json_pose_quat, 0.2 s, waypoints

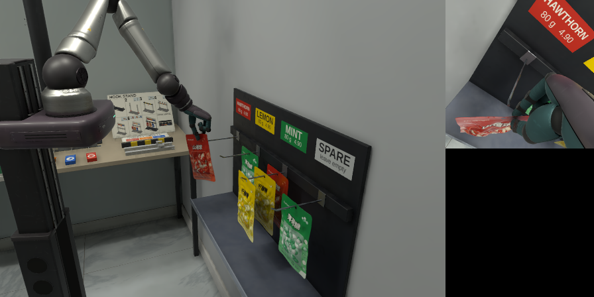R 438 208 1127, 0 0 -100, 96 28 0, 0, tips 12 37 124, 17 53 125, 6 44 70, -10 40 62, -22 39 57. Camera 438 -947 1522, 7 93 -36, 100 -8 0
{"arm": {"position": [0.438, 0.208, 1.127], "rotation": [0.001, 0.599, 0.801, 0.000], "gripper": 0.000, "thumb": [0.012, 0.037, 0.124], "index": [0.017, 0.053, 0.125], "middle": [0.006, 0.044, 0.070], "ring": [-0.010, 0.040, 0.062], "little": [-0.022, 0.039, 0.057]}}

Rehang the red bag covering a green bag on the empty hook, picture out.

{"arm": {"position": [0.443, 0.209, 1.125], "rotation": [0.001, 0.618, 0.786, -0.001], "thumb": [0.016, 0.042, 0.123], "index": [0.016, 0.050, 0.125], "middle": [0.006, 0.044, 0.071], "ring": [-0.010, 0.041, 0.063], "little": [-0.021, 0.039, 0.057]}}
